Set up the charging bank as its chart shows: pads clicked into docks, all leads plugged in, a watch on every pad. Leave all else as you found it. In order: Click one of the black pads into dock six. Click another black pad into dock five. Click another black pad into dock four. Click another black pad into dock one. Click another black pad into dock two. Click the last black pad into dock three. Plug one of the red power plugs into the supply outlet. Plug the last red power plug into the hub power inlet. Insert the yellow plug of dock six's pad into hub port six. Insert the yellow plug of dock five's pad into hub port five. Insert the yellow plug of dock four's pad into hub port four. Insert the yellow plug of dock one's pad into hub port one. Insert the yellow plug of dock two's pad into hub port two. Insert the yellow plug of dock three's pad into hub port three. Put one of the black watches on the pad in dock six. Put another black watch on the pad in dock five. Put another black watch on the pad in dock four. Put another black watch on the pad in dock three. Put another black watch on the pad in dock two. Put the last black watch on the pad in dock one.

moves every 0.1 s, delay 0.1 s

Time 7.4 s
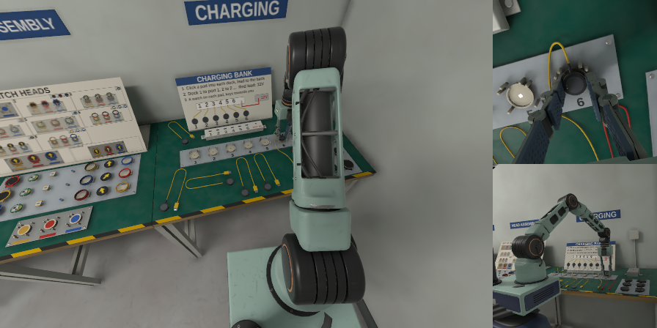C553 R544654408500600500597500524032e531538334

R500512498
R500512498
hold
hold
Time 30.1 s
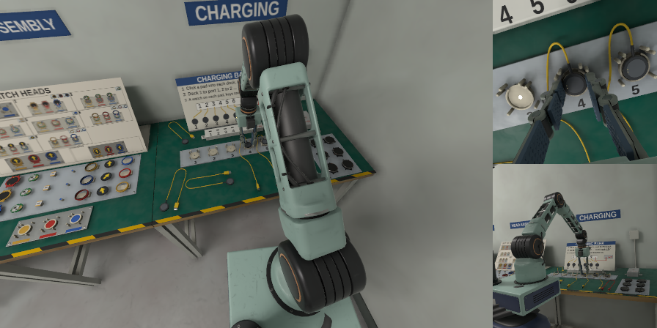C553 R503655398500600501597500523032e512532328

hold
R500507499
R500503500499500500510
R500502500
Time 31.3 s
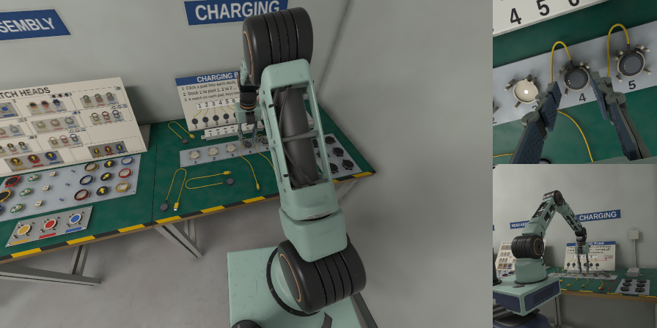C553 R502648397500600500597500523046e512530325

R460481499499493500500e482499493
R454488499500492500500
R451492498500492500500
R452493498500492500500
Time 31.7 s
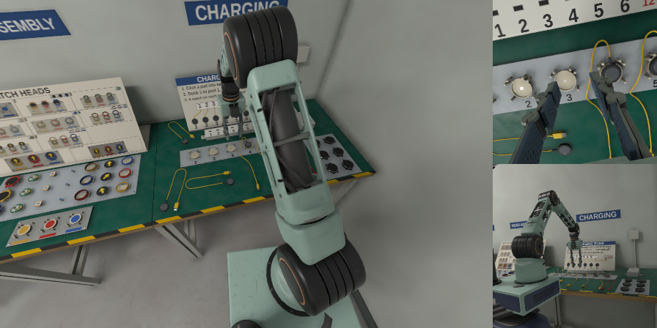C553 R485640397500600500594500534045e506529322

R450493498500492500500
R450495498500492500500
R452497498500492500500
R452498498500492500500
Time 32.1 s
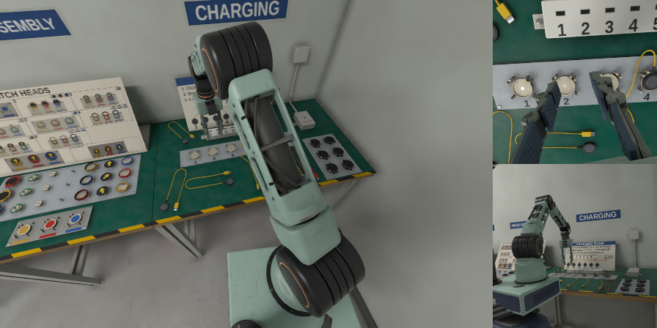C553 R463638396500600500589500545045e497533322

R450498498500492501500
R451498498501492501500
R453499499501492500500
R456500498500492500500
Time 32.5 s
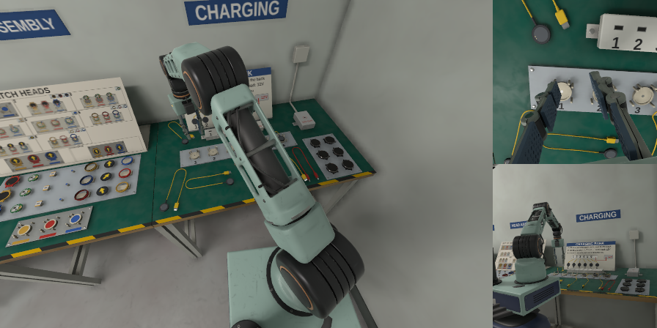C553 R441637395500600500583500556045e488542323

R466501499500494501500
R477500499500496501500
R488500499
hold
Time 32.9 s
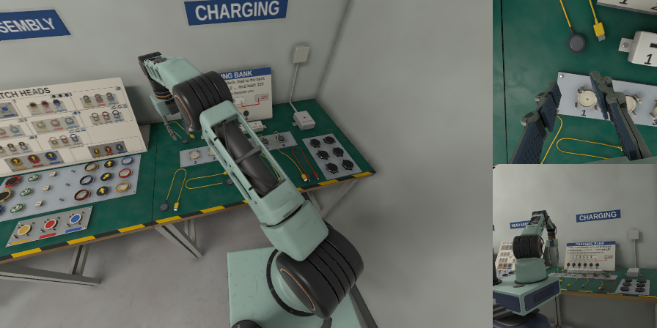C553 R428637394500600499578500562045e480553325

R500500501
hold
hold
hold
B505495504
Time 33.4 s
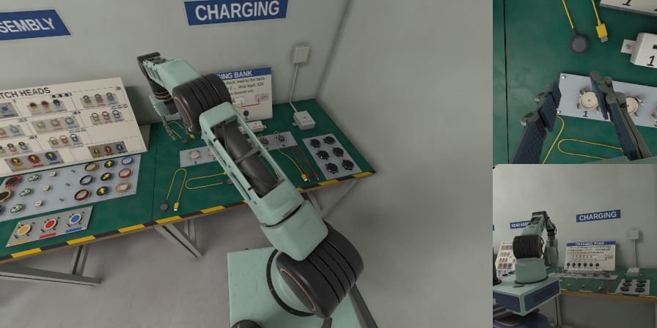C553 R428637395500600500578500562045e480554325

B515488512
B525480520
B532475525
B535472528
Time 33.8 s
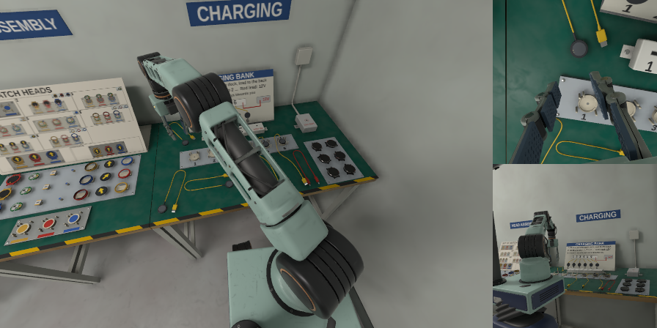C553 R428637395500600500578500562045e480554325

B536472528
B532475525
B524481519
B514488512
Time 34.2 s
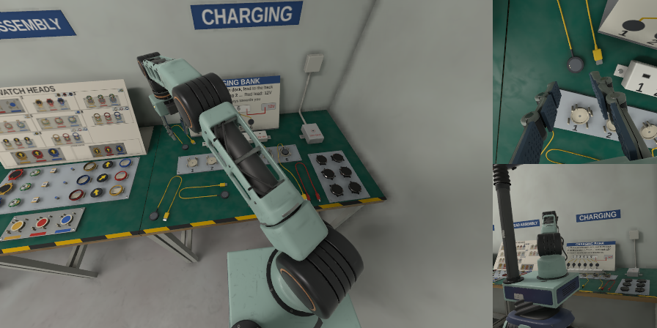C553 R428637394500600500578500562045e480554325

hold
hold
R499513498500501500500 B500500500
R500525497500503500500
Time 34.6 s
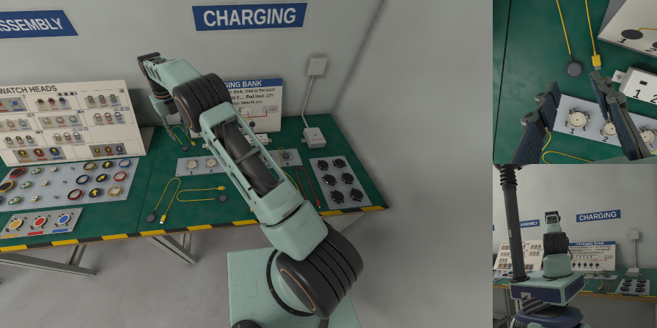C553 R428637395500600499578500562045e480554325

R500528497500503500500
R499522497501502500500
R499513498
R501504500500501500500
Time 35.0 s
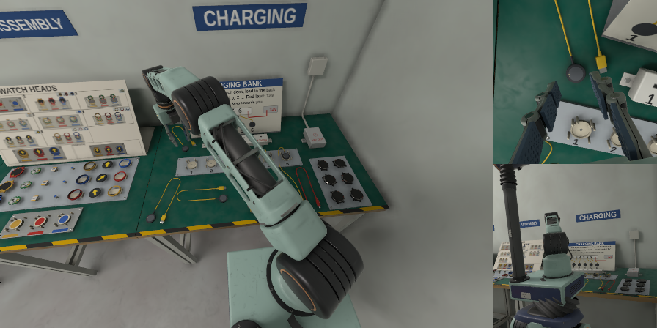C553 R428647393500600500581500559045e479556326

hold
hold
R500511501500500500497
R500521502
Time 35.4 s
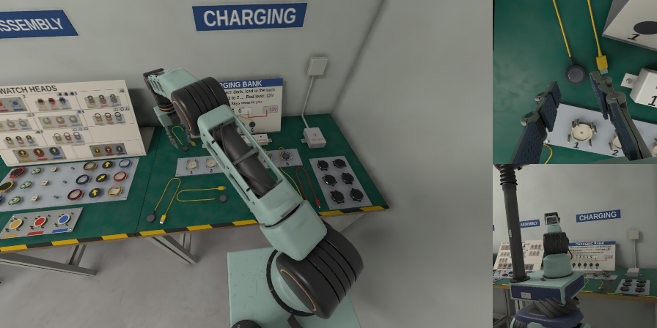C553 R428648393500600500581500558045e479556325

R500521502
R500515501
R500511500
R500509500
